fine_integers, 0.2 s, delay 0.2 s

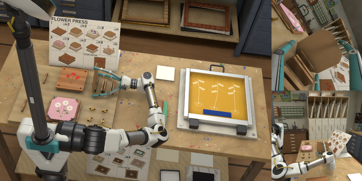R 582 -106 84, -1 100 0, 86 1 50, 175, tips 0 -96 200, 83 48 200, -83 48 200. Base. Camera -742 -410 1695, 62 3 -78, 12 -99 6
58225,-10604,8379,-9080,-15920,-15779,17490,0,-9630,19969,8320,4802,19952,-8344,4839,19998,0,0,0

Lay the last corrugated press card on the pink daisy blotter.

58241,-10611,8367,-9091,-15918,-15781,15451,0,-8244,19982,7099,4077,19970,-7213,4176,20019,2,10,-2
